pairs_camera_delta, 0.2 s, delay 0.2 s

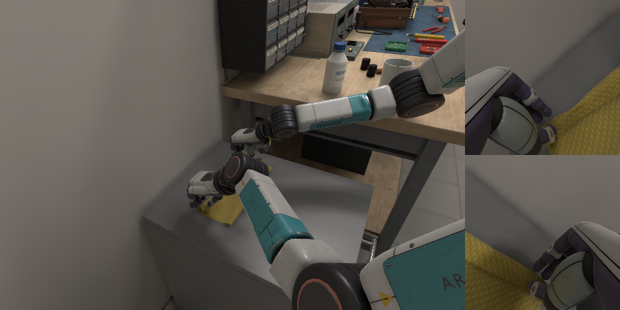R 23 14 867, -10 73 68, -84 -42 33, 11, tips 15 35 121, 21 62 122, 4 59 123, -13 61 120, -28 62 108. L -72 125 730, -10 73 68, 85 42 -33, 12, tips 15 -35 122, 21 -62 123, 4 -62 123, -13 -61 120, -28 -62 108. Camera 577, -5 -79 -61

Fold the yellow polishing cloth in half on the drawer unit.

R: position x=+0 y=-12 z=-10 grip=+5 thumb thumb_x=+0 thumb_y=-3 thumb_z=+1 index index_x=+0 index_y=+1 index_z=+1 middle middle_x=+0 middle_y=+4 middle_z=+0 ring ring_x=+0 ring_y=+2 ring_z=+0 little little_x=+0 little_y=+5 little_z=+0 | L: position x=+0 y=-12 z=-10 grip=+4 thumb thumb_x=+0 thumb_y=+3 thumb_z=+0 index index_x=+0 index_y=-2 index_z=+0 middle middle_x=+0 middle_y=-1 middle_z=+0 ring ring_x=+0 ring_y=-2 ring_z=+0 little little_x=+0 little_y=-4 little_z=+0
